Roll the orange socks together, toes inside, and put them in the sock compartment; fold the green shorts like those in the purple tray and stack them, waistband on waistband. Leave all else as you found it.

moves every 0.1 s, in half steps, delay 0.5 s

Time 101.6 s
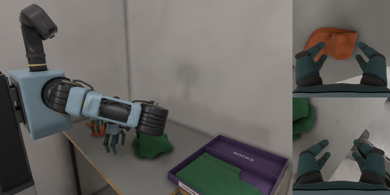C516 R459614434500600500463500407059t519462631i519537631m481537631r481463631e503552371 L411631522500599517498517401079t519548631i519452631m481452631r481548631e335574517

L499516508494500500500
L500518506496500500500t500503500i500497500m500497500r500503500
L498518506496500500500i500498500
L499518504t500499500i500501500m500501500r500499500
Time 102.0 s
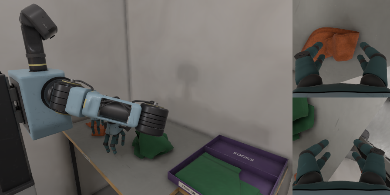C516 R459614434500600500463500407059t519462631i519537631m481537631r481463631e503552371 L411632524500599512499512401090t519553631i519447631m481447631r481553631e335573517

L499518502t500495500i500508501m500507501r500492501
L500518500t500501500i500501500m500500499r500499500
Lt500501500m500499500
L498506499
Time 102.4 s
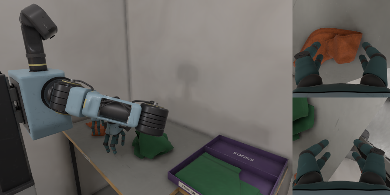C516 R459614434500600500463500407059t519462631i519537631m481537631r481463631e503552371 L411634525500600509499509400099t519558631i519442631m481442631r481558631e335574517

hold
hold
Lr500501500
hold
